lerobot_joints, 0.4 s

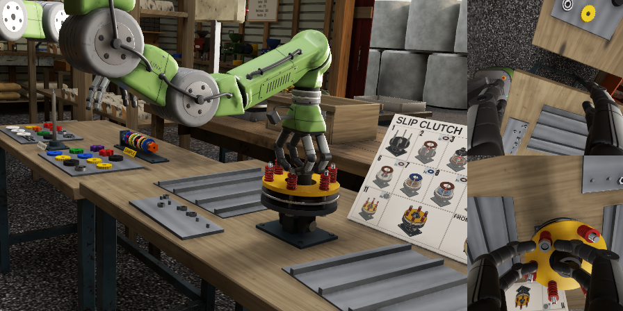R joints 21 0 48 63 120 147 36, 501 -354 979, -1 0 -100, 44 90 0, 24, tips 18 -20 130, 18 20 131, -18 20 130, -18 -19 130. L joints 15 38 38 24 136 126 -61, 645 348 1035, 0 0 -100, 100 -3 0, 126, tips 19 74 147, 18 -74 147, -18 -74 146, -18 74 147. Torso joints 817. Base. Camera -482 -799 1250, 83 52 -22, 54 -84 6
{"right_j1.pos": 20.5, "right_j2.pos": 0.4, "right_j3.pos": 48.1, "right_j4.pos": 63.5, "right_j5.pos": 120.4, "right_j6.pos": 147.1, "right_j7.pos": 36.3, "right_grip.pos": 19, "right_thumb_x.pos": 18.0, "right_thumb_y.pos": -19.7, "right_thumb_z.pos": 130.2, "right_index_x.pos": 18.4, "right_index_y.pos": 20.1, "right_index_z.pos": 130.7, "right_middle_x.pos": -18.4, "right_middle_y.pos": 19.6, "right_middle_z.pos": 130.2, "right_ring_x.pos": -18.4, "right_ring_y.pos": -19.5, "right_ring_z.pos": 130.4, "left_j1.pos": 15.0, "left_j2.pos": 38.0, "left_j3.pos": 38.5, "left_j4.pos": 24.5, "left_j5.pos": 135.8, "left_j6.pos": 125.8, "left_j7.pos": -61.0, "left_grip.pos": 100, "left_thumb_x.pos": 18.5, "left_thumb_y.pos": 73.6, "left_thumb_z.pos": 146.8, "left_index_x.pos": 18.4, "left_index_y.pos": -74.1, "left_index_z.pos": 146.8, "left_middle_x.pos": -18.4, "left_middle_y.pos": -74.4, "left_middle_z.pos": 146.4, "left_ring_x.pos": -18.4, "left_ring_y.pos": 74.1, "left_ring_z.pos": 146.7, "t1.pos": 817.0, "forward.pos": 0.0, "left.pos": 0.0, "turn_left.pos": 0.0}

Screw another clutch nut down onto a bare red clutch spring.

{"right_j1.pos": 18.5, "right_j2.pos": -4.8, "right_j3.pos": 57.8, "right_j4.pos": 56.7, "right_j5.pos": 124.3, "right_j6.pos": 141.8, "right_j7.pos": -11.6, "right_grip.pos": 19, "right_thumb_x.pos": 18.1, "right_thumb_y.pos": -19.6, "right_thumb_z.pos": 130.2, "right_index_x.pos": 18.4, "right_index_y.pos": 19.9, "right_index_z.pos": 130.8, "right_middle_x.pos": -18.4, "right_middle_y.pos": 19.4, "right_middle_z.pos": 129.6, "right_ring_x.pos": -18.4, "right_ring_y.pos": -19.9, "right_ring_z.pos": 130.6, "left_j1.pos": 15.0, "left_j2.pos": 37.9, "left_j3.pos": 38.5, "left_j4.pos": 24.5, "left_j5.pos": 135.7, "left_j6.pos": 125.8, "left_j7.pos": -61.0, "left_grip.pos": 100, "left_thumb_x.pos": 18.3, "left_thumb_y.pos": 72.8, "left_thumb_z.pos": 147.6, "left_index_x.pos": 18.4, "left_index_y.pos": -73.4, "left_index_z.pos": 147.0, "left_middle_x.pos": -18.4, "left_middle_y.pos": -74.5, "left_middle_z.pos": 146.3, "left_ring_x.pos": -18.4, "left_ring_y.pos": 74.6, "left_ring_z.pos": 146.2, "t1.pos": 817.0, "forward.pos": -0.2, "left.pos": -0.1, "turn_left.pos": 0.0}
